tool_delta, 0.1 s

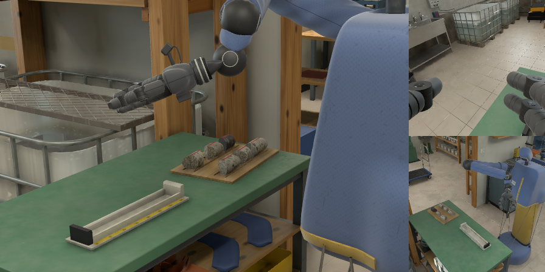R -199 374 1494, -94 33 -7, 0 21 98, 80, tips 0 -56 177, 15 47 178, -15 47 178. Base. Camera 1644, -1 29 96, 100 3 0

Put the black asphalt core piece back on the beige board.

R501564513489492510489t500510500i500497500m500497500 B500500500
